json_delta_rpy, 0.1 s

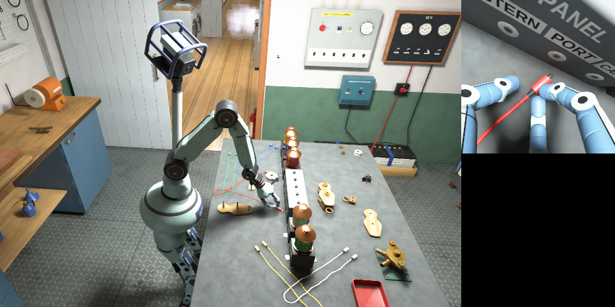R 498 21 34, 58 -7 -81, -5 -100 5, 19, tips 0 -32 147, 8 5 147, -8 5 147. Base. Camera 352 -1206 1196, -7 82 -57, 100 9 1

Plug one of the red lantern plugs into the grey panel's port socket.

{"arm": {"position": {"x": -1.8, "y": 0.7, "z": 0.3}, "rotation": {"roll": -0.6, "pitch": 0.2, "yaw": -3.2}}}
